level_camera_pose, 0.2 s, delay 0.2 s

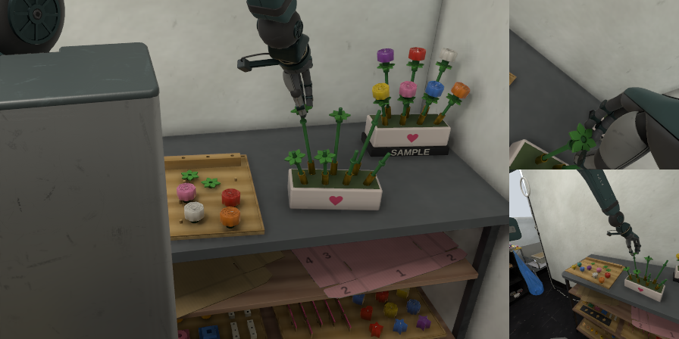R 113 448 1018, 26 97 -1, 23 -6 97, 27, tips 15 24 125, 24 71 126, 7 61 126. Base. Camera 669, 1 51 86, 100 -2 0
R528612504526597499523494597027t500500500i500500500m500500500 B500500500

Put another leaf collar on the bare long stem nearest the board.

R529615505525597499524494597012t500503499i500499500m500497499
